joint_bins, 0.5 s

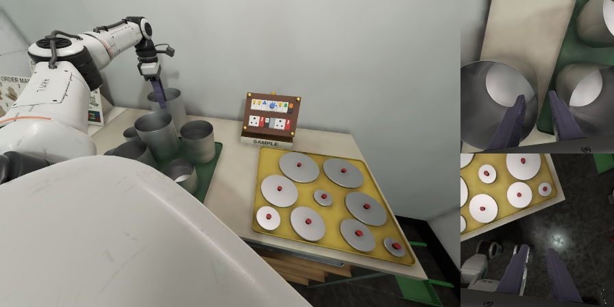R joints 123 50 -97 113 -64 98 -117, 380 -210 269, 0 0 -100, 0 -100 0, 32. L joints 114 70 -116 38 98 -95 -68, 406 705 169, -1 0 -100, -57 -82 0, 40. Torso joints 356. Base. Head 42 46. Camera 130 54 506, 52 46 -72, 67 -74 0

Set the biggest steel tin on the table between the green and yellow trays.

128 128 128 128 128 128 128 64 123 131 129 133 130 134 130 0 128 128 128 128 128 128
